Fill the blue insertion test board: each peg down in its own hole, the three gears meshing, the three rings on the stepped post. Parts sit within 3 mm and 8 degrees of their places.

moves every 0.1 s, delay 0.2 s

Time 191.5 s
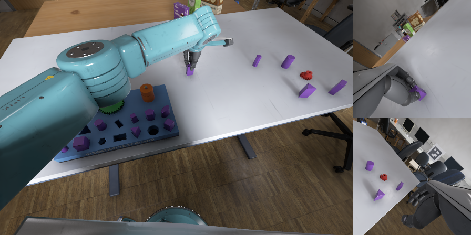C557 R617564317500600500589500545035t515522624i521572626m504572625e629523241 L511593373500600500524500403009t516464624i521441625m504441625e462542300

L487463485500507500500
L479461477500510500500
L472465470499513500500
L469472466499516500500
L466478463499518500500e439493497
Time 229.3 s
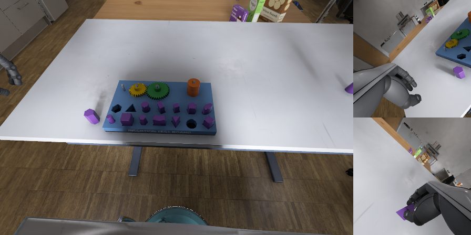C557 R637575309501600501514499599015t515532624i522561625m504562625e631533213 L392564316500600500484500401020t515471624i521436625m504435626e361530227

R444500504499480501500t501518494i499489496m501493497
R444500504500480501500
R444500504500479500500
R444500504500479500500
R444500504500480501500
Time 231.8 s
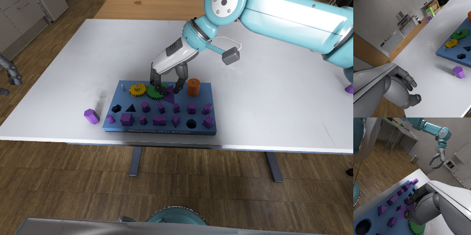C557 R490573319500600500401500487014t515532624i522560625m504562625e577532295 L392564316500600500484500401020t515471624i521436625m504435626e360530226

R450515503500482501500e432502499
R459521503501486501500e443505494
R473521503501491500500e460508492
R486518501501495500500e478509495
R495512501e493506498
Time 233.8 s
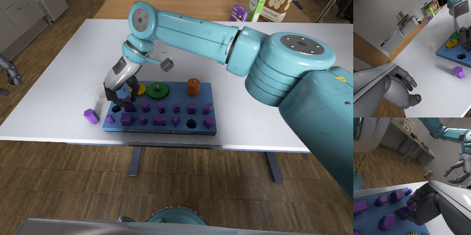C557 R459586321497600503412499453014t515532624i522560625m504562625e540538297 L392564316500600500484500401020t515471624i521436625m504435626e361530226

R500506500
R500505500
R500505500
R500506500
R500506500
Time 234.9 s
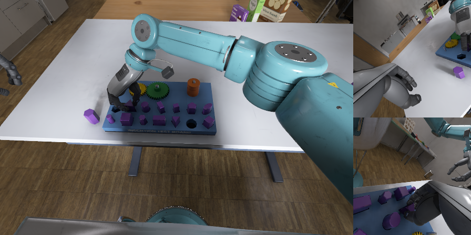C557 R460591322497600503412499453013t514532624i522560625m503562625e540541296 L392564316500600500484500401020t515471624i521436625m504435626e360530227

R500500501t500499500i500501500m500501500
Rt500499500i500502500m500502500
R500499500t500498500i500502500m500502500
R500497500t500498500i500503500m500503500
R502492501t500497500i500504500m500504500
R507486501500502500500t500499500i500502500m501502500
R521482503500508500500t501494500i500507500m501506500e532487505
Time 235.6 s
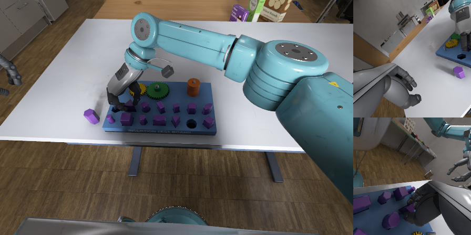C557 R460590322497600503412499453021t514529624i522564625m503565625e540541296 L392564316500600500484500401020t515471624i521436625m504435626e361530226

R537481505500514500500t501493500i499507500m500506500e549484507
R549484507499518500500m500505500e561486503
R553488508499520500500e562489498
R555493508499520500500i500501500e562490492
R555496508499520500500
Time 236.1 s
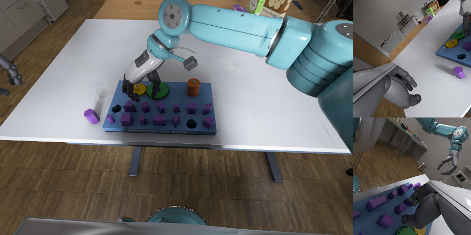C557 R476582324498600503404499473036t515522624i521572625m504573625e558535298 L392564316500600500484500401020t515471624i521436625m504435626e360530226

R555498507499520499500
R555499508499520499500
R555500508500520500500e546493478
R555500508500520500500e542493476
R555500508499520499500e539494474
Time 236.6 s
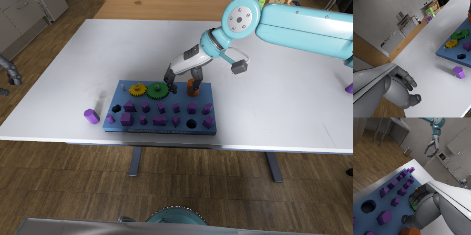C557 R502580327499600503400499506037t515521624i521573625m504573625e588531291 L392564316500600500484500401020t515471624i521436625m504435626e361530226

R555500508499520499500e535496473
R554500508500520500500e533498471
R554500508500520500500e530500471
R555500508499520500500e527501471
R555500508499520500500e523500472
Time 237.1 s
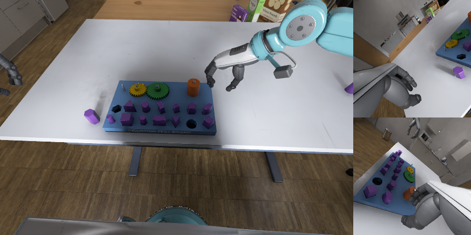C557 R531580332500600503409499542037t515521624i521573625m504573625e609528277 L392564316500600500484500401020t515471624i521436625m504435626e361530226

R555499508500520499500e521499471
R555500508500520499500e517499474
R555500508499520500500
R555500508500520500500
R555500508500520500500
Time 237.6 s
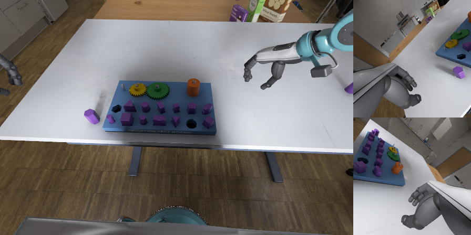C557 R563580336501600502433499574037t515521624i521573625m504573625e621528262 L392564316500600500484500401020t515471624i521436625m504435626e361530227

R554500508500520500500
R554500508500521500500
R555500508500521499500
R555500508500520499500e504498490
R555500508500520500500
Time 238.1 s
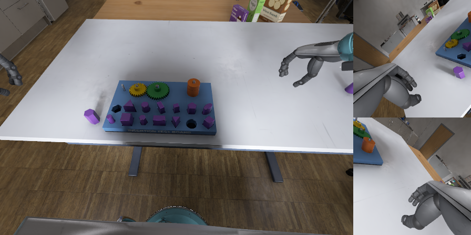C557 R592580340501600501465499593037t515521624i521573625m504573625e626530251 L392564316500600500484500401020t515471624i521436625m504435626e361530226

R555499508500520500500
R555500508500520500500
R555500508500520500500
R554500508500521499500
R554501508500521499500
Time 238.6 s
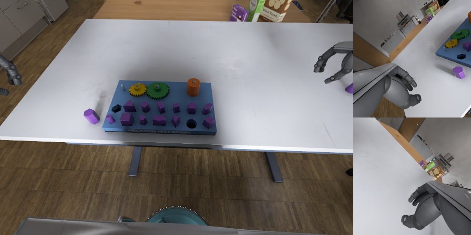C557 R618579343500600500496500600037t515521624i521573625m504573625e628530248 L392564316500600500484500401020t515471624i521436625m504435626e361530226

R554502508500520500500e494496513
R555504508500520500500
R553506509500520499500
R547510508500518499500
R539511507501514499500
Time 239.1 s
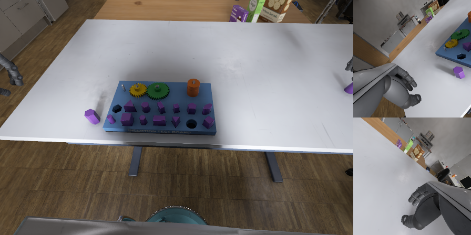C557 R649581348499600499537501593037t515521624i521573625m504573625e625530254 L392565316500600500484500401020t515471624i521436625m504435626e361530227

R527511504501509499500
R515510503500505499500
R505507502500503499500
R501503501500501499500
hold
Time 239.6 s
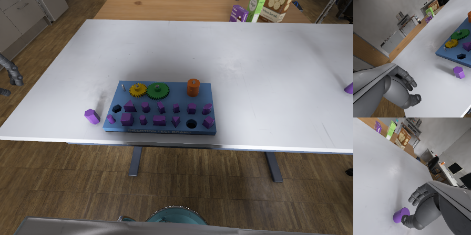C557 R664587350500600500554501584037t515521624i521573625m504573625e619533265 L392565316500600500484500401020t515471624i521436625m504435626e361530227

hold
hold
R500503498
R499507495t500502500i500498500m500497500
R500514496t500504500i500496500m500495500
R500517499i500496500m500495500
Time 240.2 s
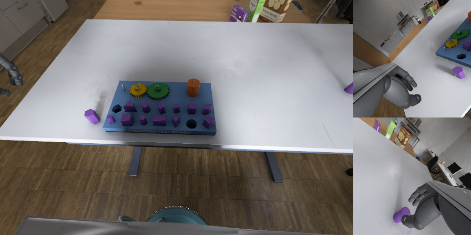C557 R665588349500600500554500584037t515521624i521573625m504573625e619534265 L392565316500600500484500401020t515471624i521436625m504435626e361530227

R500513501501500501500t500504500i500496500m500495500
R500506500i500496500m500495500
R500501499500500500500t500498500i500496500m501500500
Rt500502500i500499500m500499500
Rt501511498i500495499m500497499
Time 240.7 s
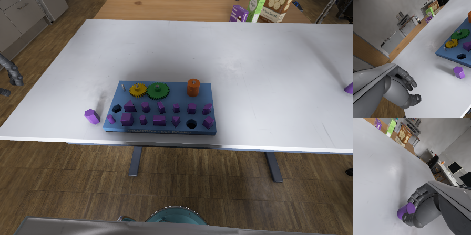C557 R665593349500600501554500584027t515525624i521567625m504567626e620537264 L392565316500600500484500401020t515471624i521436625m504435626e361530227

Rt502518496i499492498m500495498
Rt501513497i500494498
R499494500t501513497i500492498m500494498
R497482499500499500500
R489468497500497500500
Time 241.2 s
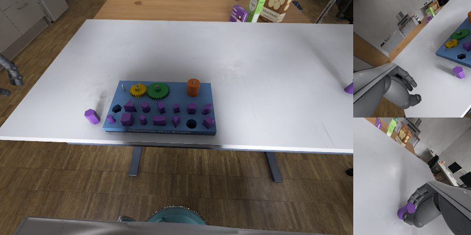C557 R664593349500600500554500584025t516526624i521566625m504567625e620536264 L392565316500600500484500401020t515471624i521436625m504435626e361530227

R478460493500495500500i499492498
R465461490500492500500e515483472
R455470488500489500500t500514496e513487469
R448482486500487501500t501516496i499490497m501493498e512494472
R445491485500487501500t501518495i499489497e509498475
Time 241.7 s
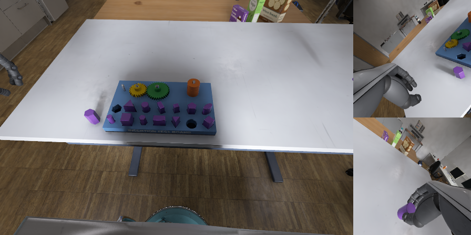C557 R653576346501600500546499589025t516526624i521566625m504566625e625529255 L392565316500600500484500401020t515471624i521436625m504435626e361530227

R443499484499486501500t501519495i499488497
R442498485500486501500m500492497
R442500483499486501500
R442501484499486501500
R443501485499486500500
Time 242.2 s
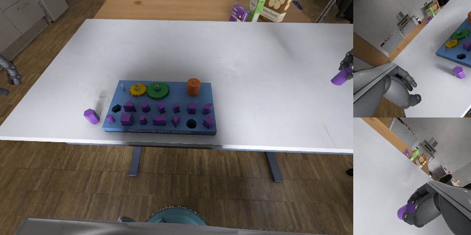C557 R624572338501600501524499597024t516527624i521566625m504566625e629528242 L392564316500600500484500401020t515471624i521436625m504435626e361530227

R443501485500486501500t500517495i500489497m501493498
R442500485500486501500
R442501484499486501500e498496507
R443500484499486501500e496493512
R443500484499486501500t501516496i499490497
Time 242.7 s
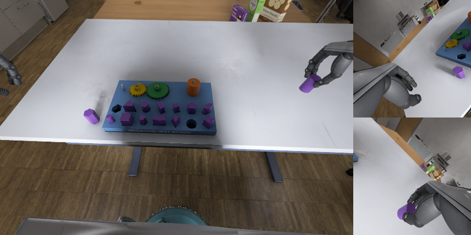C557 R597572330501600501501499600024t515527624i521566625m504566626e630529241 L392564316500600500484500401020t515471624i521436625m504435626e361530226

R443500485500486500500t501515496i499491497
R443500485500486500500
R443500484500486501500
R443500484499486501500e487491528
R443500485499486500500e483488532
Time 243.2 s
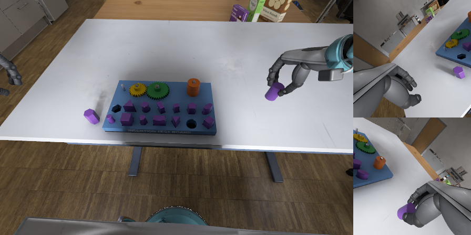C557 R564573322501600501474500597024t515526624i521566625m504566626e627526249 L392564316500600500484500401020t515471624i521436625m504435626e361530226

R443500485500486500500t501517495i499490497
R444500485500487501500
R444501484500487501500
R444503485500486500500e469493536
R444508485500486500500e464495536
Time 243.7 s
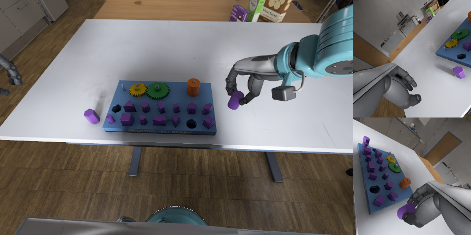C557 R535573314500600500451500587024t515527624i521566625m504566626e617522266 L392564316500600500484500401020t515471624i521436625m504435626e361530227

R450514486500488501500e464502532
R460521489500491501500e469510526
R474521493500494501500e479511517
R487517496500496501500
R496512498
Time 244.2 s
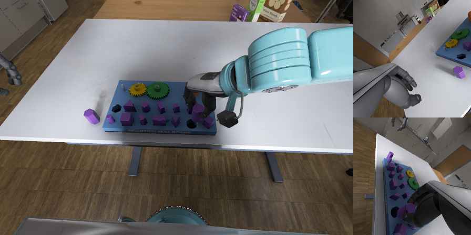C557 R510580307500600500434500576024t515527624i521566625m504566626e600521283 L392564316500600500484500401020t515471624i521436625m504435626e361530226

Rt500511497i500493498m500494498
hold
hold
Rt501513497
R501500502500500499500
Rt501514497
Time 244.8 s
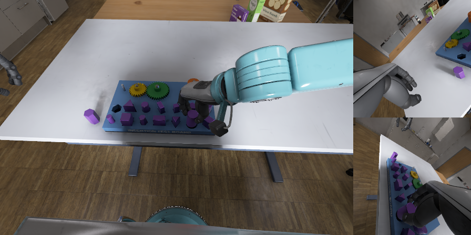C557 R508584306500600500433500574025t515526624i522565625m504566626e597525286 L392564316500600500484500401020t515471624i521436625m504435626e361530226

R501501501
R501503501
R501505500
R500506500
R500506500
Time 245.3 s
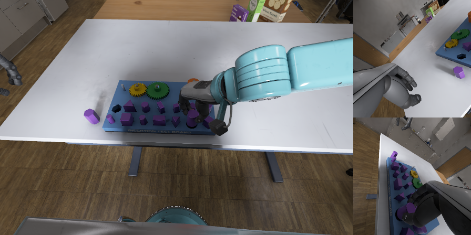C557 R508584307501600500433500574025t515526624i522566625m504566626e597525286 L392564316500600500484500401020t515471624i521436625m504435626e361530226

R500506500t500512497
R500506500
R500506500
R500505500
R500505500
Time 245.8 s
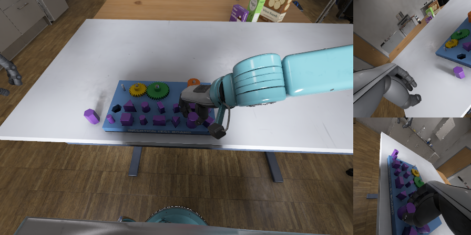C557 R508587307501600500433500574025t515526624i522566625m504566626e597527286 L392564316500600500484500401020t515471624i521436625m504435626e361530226

R500506500
R500506500
R500505500
R500503500
Rt500514497i499493498
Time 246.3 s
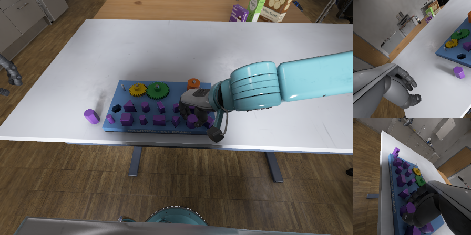C557 R508591307501600500433500574025t515526624i522566625m504566626e597529286 L392564316500600500484500401020t515471624i521436625m504435626e361530226

Rt501516496i499492498m501494498
Rt501518495i499490497m501493497
Rt501519494
Rt500511498i500494499m500496499
Rt500501500i500499500m500499500
R500501501t500499500i500501500m500501500
R500500501t500499500i500502500m500502500
R500499500t500498500i500502500m500503500
R500498500t500498500i500503500m500503500
R502495500t500497500i500503500m500503500
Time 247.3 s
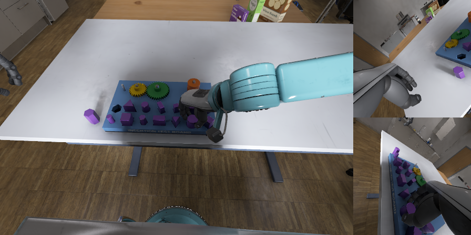C557 R508591307500600500433500574028t515524625i521567625m504567625e597529287 L392564316500600500484500401020t515471624i521436625m504435626e361530226

R506489501500501500500
R516485502500503500500t500502500i500499500m500499500
R533484504500506500500i500499500m500499500e528488478
R548487506500509500500e539491467
R555493507500510500500e540498461
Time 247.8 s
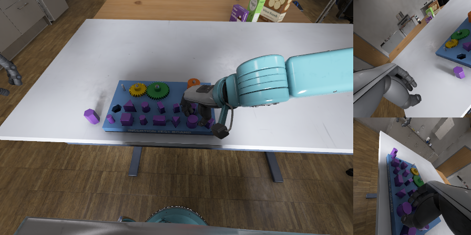C557 R510588307500600500433500575034t515521625i522570625m504571625e600527284 L392564316500600500484500401020t515471624i521436625m504435626e361530226

R558499508500511499500e540504457
R558500508500511499500e535503455
R558500508500511500500
R558500508500510500500
R559501508500510499500
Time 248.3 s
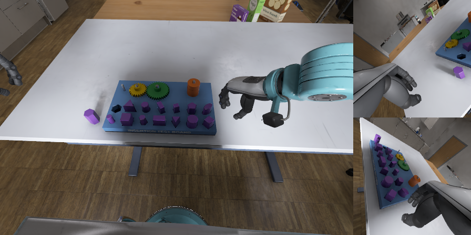C557 R539584311501600500449500586030t515524625i521569625m504570625e619526264 L392564316500600500484500401020t515471624i521436625m504435626e361530226

R558500508500511499500
R558500508499511500500
R558500508499511500500
R558500508500511499500
R558500507500511499500
